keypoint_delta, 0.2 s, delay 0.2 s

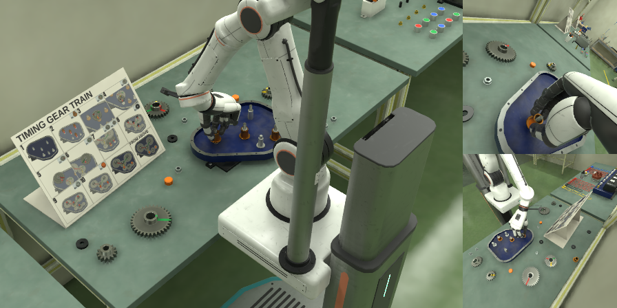R -53 1254 1495, -1 100 4, 54 -3 84, 14, tips 21 48 176, 34 82 179, 8 85 178, -15 61 79, -31 60 72. Base. Camera 1322, 0 67 74, 100 0 0

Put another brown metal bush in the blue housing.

R500512500507500512491500489t504519494i497488495m500492497r500501500l501500500 B500500500
